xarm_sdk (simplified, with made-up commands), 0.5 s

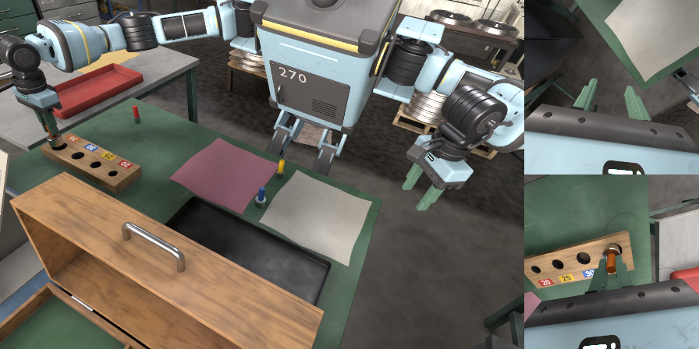R 612 -549 98, 1 1 -100, 0 -100 -1, 15. L 398 378 197, 1 -1 -100, -79 -62 0, 50. Base. Camera 971 252 634, -68 -28 -68, -47 87 11
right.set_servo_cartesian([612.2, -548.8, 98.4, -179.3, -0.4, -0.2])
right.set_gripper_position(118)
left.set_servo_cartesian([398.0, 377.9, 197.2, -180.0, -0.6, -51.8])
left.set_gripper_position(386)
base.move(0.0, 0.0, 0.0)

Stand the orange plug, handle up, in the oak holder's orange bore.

right.set_servo_cartesian([605.3, -552.0, 88.2, -179.3, -0.4, -0.3])
right.set_gripper_position(0)
left.set_servo_cartesian([397.9, 377.8, 197.3, -180.0, -0.6, -51.8])
